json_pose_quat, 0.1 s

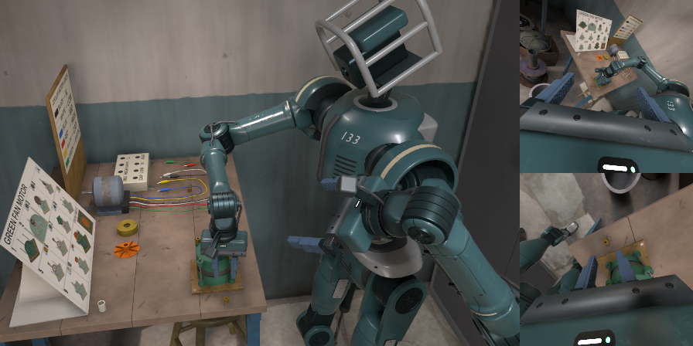R 407 -5 101, 0 -1 -100, 92 -39 1, 35. L 346 343 505, 39 -81 -43, -72 -56 40, 110. Base. Camera 653 940 973, -29 -81 -51, -94 34 0
{"right": {"position": [0.407, -0.005, 0.101], "rotation": [0.003, 0.833, 0.554, 0.000], "gripper": 0.035}, "left": {"position": [0.346, 0.343, 0.505], "rotation": [0.380, 0.800, -0.273, 0.376], "gripper": 0.110}, "base": [0.000, 0.000, 0.000]}

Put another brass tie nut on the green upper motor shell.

{"right": {"position": [0.407, -0.004, 0.081], "rotation": [0.003, 0.787, 0.617, 0.000]}}
